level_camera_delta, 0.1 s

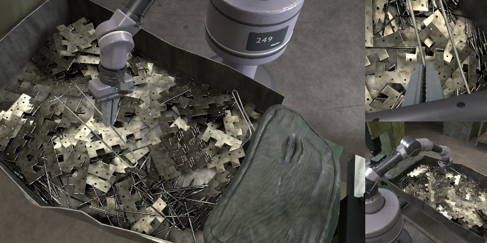R -201 864 525, -18 93 -31, -74 -34 -58, 4. Camera 1042, 1 86 52, 100 -1 0

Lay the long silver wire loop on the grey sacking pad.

R504499498500501500496
